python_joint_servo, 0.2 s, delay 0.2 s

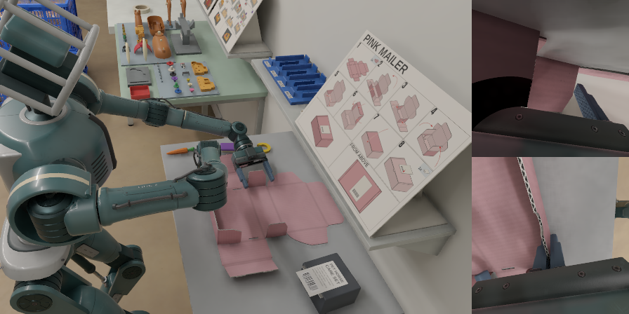R joints 92 2 -114 84 -86 67 -8, 427 46 29, 1 0 -100, -100 3 -1, 3. L joints 57 22 -60 39 132 -65 82, 613 90 41, 14 -93 -35, 99 14 1, 88. Torso joints 377. Base. Camera 215 -849 981, 24 73 -64, 96 -26 6
right.servo_j([1.601, 0.040, -1.981, 1.468, -1.505, 1.165, -0.134])
right.gripper.move(0.003)
left.servo_j([0.987, 0.387, -1.054, 0.683, 2.309, -1.141, 1.436])
left.gripper.move(0.088)
torso.move(0.377)
base.move(0.000, 0.000, 0.000)

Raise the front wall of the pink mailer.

right.servo_j([1.586, 0.035, -1.986, 1.454, -1.503, 1.162, -0.158])
right.gripper.move(0.000)
left.servo_j([0.954, 0.472, -1.102, 0.878, 2.335, -1.035, 1.500])
